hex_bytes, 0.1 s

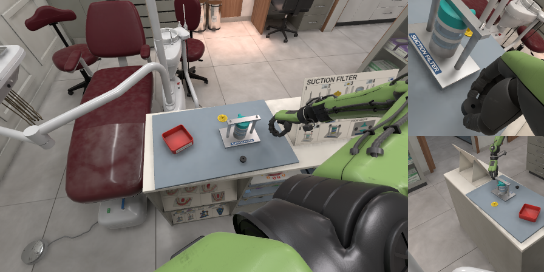R 319 628 476, -4 100 -7, -65 3 76, 19, tips 15 29 124, 24 64 125, 6 62 125, -10 43 56. Base. Camera 704, 0 81 59, 100 0 0

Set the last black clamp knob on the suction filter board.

7FB7FF868800800800F458007F18087FF81080880281480C800800800800800800
